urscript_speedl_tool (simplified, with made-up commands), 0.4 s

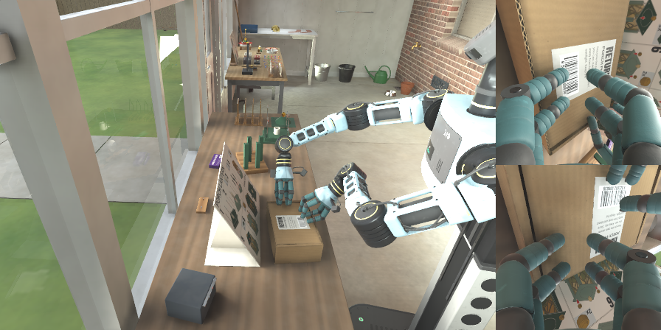R 151 751 983, 1 81 -59, 9 -59 -80, 22, tips 19 -22 132, 19 17 131, -19 16 131, -19 -17 131. L 224 752 910, -65 75 -5, -75 -66 -5, 18, tips 18 16 131, 19 -18 132, -19 -18 132, -19 16 131. Base. Camera 864, 1 51 86, 100 -2 0

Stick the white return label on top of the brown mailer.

right: speedl(in_tool([-0.001, 0.022, -0.033, 0.00, 0.00, 0.00]), a=5)
right: rq_move(216)
right: set_thumb([-0.001, 0.014, -0.004])
right: set_index([0.000, 0.000, 0.000])
right: set_middle([0.000, 0.000, 0.000])
right: set_ring([0.000, 0.003, -0.001])
left: speedl(in_tool([0.000, 0.031, -0.037, 0.00, 0.00, 0.00]), a=5)
left: rq_move(218)
left: set_thumb([0.000, 0.000, 0.000])
left: set_index([0.000, 0.005, -0.003])
left: set_middle([0.000, 0.007, -0.003])
left: set_ring([0.000, 0.000, 0.000])
set_base([0.000, 0.000, 0.000])
